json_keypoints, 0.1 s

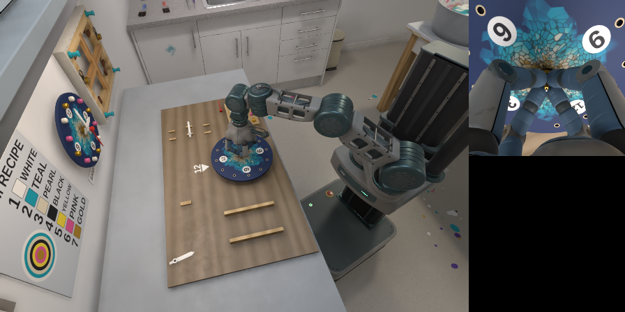R 480 -275 69, 1 -1 -100, 98 -20 1, 6, tips 0 -13 154, 12 0 154, 0 12 155, -13 0 155. Base. Camera 786 300 839, -27 -57 -77, -87 50 -6
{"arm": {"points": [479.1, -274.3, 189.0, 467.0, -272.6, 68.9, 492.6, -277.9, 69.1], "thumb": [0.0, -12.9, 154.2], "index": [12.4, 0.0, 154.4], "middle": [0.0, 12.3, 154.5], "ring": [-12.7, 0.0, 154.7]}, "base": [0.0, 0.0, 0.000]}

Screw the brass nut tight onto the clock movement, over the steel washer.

{"arm": {"points": [479.2, -274.0, 186.0, 471.9, -268.4, 66.0, 486.9, -281.6, 66.1], "thumb": [0.0, 0.1, 146.3], "index": [-9.1, 0.0, 140.0], "middle": [0.0, -9.3, 140.1], "ring": [10.3, 0.0, 139.7]}, "base": [-0.2, 0.0, 0.000]}
